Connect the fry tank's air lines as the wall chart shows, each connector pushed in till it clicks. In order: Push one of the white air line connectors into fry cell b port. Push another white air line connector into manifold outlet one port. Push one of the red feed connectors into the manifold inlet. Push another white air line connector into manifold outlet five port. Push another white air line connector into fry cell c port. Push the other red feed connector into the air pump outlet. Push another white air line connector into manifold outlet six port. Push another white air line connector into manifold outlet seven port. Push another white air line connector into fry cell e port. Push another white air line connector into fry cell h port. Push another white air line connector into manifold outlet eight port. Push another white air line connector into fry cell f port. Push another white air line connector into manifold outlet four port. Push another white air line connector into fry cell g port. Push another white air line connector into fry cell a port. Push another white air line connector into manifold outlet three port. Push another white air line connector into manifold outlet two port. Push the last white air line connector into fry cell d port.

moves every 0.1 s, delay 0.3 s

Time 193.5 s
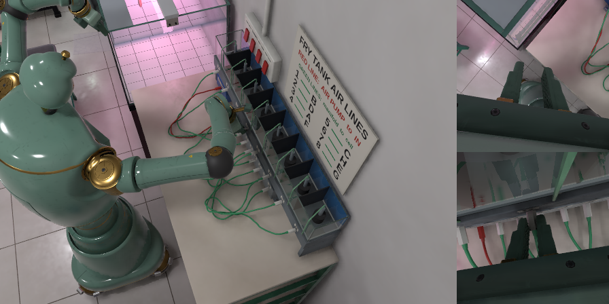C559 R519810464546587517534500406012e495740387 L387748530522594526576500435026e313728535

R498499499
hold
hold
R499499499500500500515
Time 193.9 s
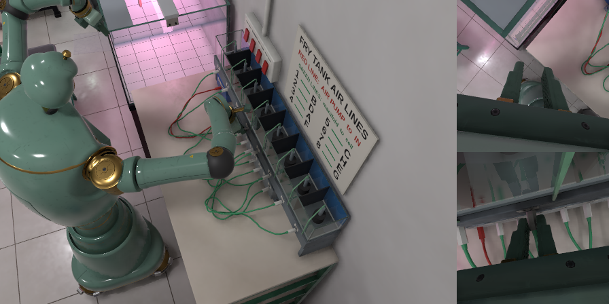C559 R519810464547587517534500406012e495740387 L388749530522594526576500435026e313728535

R499499499500500500514
hold
hold
R496494499
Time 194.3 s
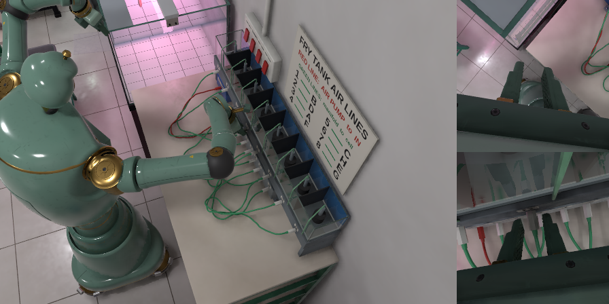C559 R519810464547586517534500406027e495740387 L388748530522594526576500435026e313728535

R491484497
R483476492500497502500
R474474487500493506500
R465474483500487510500
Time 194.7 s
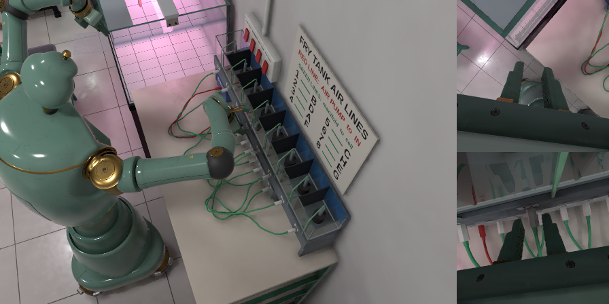C559 R519809464547586517534500406026e495740386 L388748530522594526576500435026e313728535

R458476478499482513500
R454478475498479515500
R452478475496477516500
R451478475495477517500
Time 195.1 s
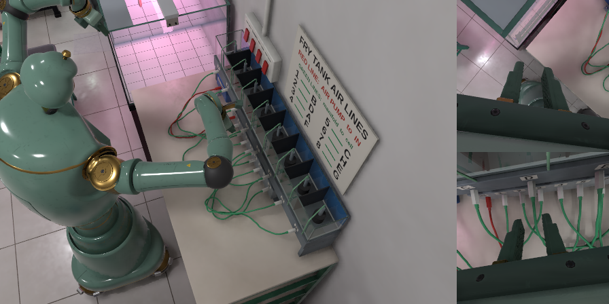C559 R505797458535591524548505412026e495736377 L388748530522594526576500435026e313728535

R450478475494476517500
R452478475493476515500e496493490
R455480477492478514500e497490498
R463484481493482511500e498491502
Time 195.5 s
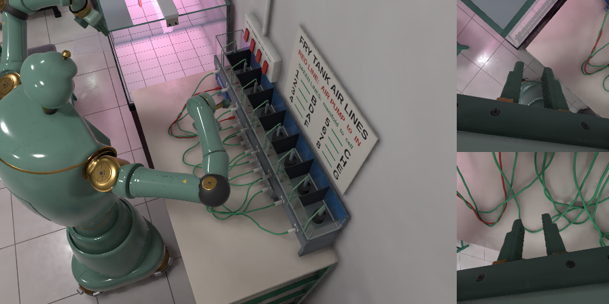C559 R486789449508596526570514430026e492736363 L388748530522594526576500435026e313728535

R474489487495487508500
R486493492496492505500
R494497497
hold
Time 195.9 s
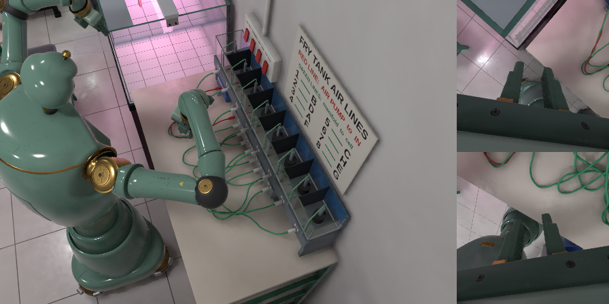C559 R467780439482597516585523453026e491732361 L388748530522594526576500435026e313728535

hold
R500500499
hold
hold
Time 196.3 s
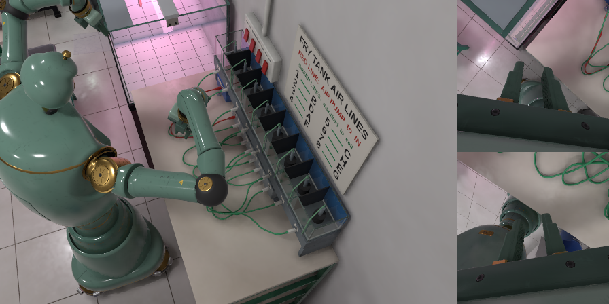C559 R463779438477597511587526458026e491731362 L388748530522594526576500435026e313728535

hold
hold
hold
hold
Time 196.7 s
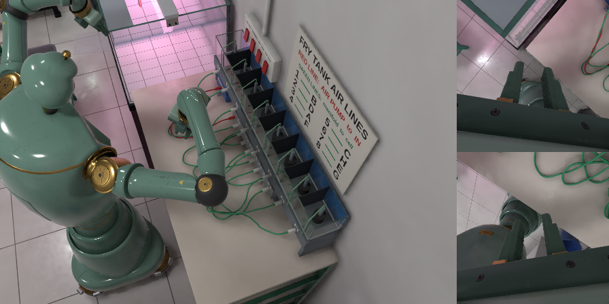C559 R463779437477597511587526458026e491731361 L388748530522594526576500435026e313728535

hold
hold
hold
hold
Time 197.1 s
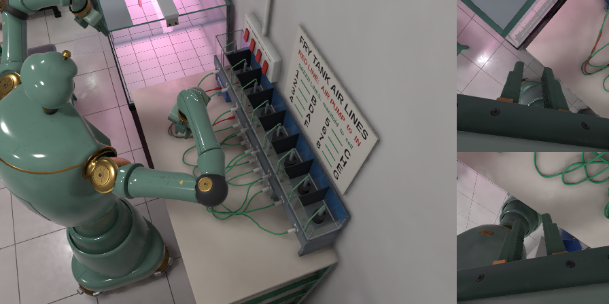C559 R463779437477597511587526458026e491731361 L388748530522594526576500435026e313728535

hold
hold
hold
hold
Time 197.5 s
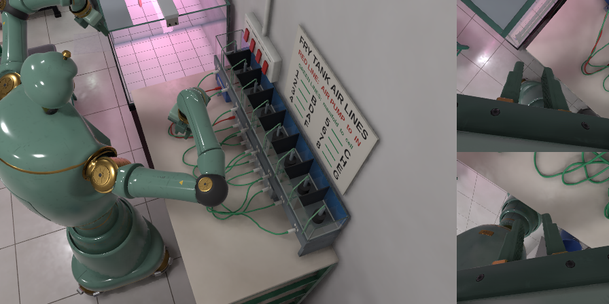C559 R463779437477597511587526458026e491731361 L388748530522594526576500435026e313728535

done
